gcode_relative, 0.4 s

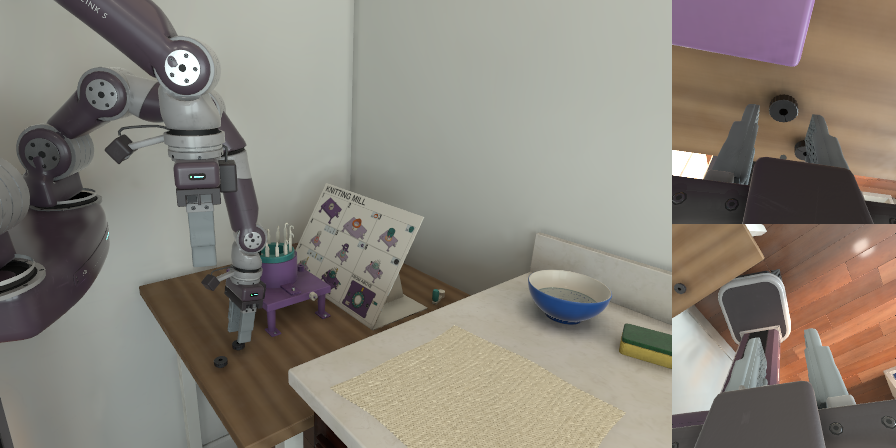R 330 -234 377, 0 0 -100, 1 -100 0, 36. L 381 105 44, -16 -6 -99, 34 -94 0, 44. Base. Camera 345 -807 599, 26 91 -32, 96 -27 1

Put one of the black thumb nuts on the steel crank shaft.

T2 G91 G1 X-4.2 Y-1.5 Z-26.2
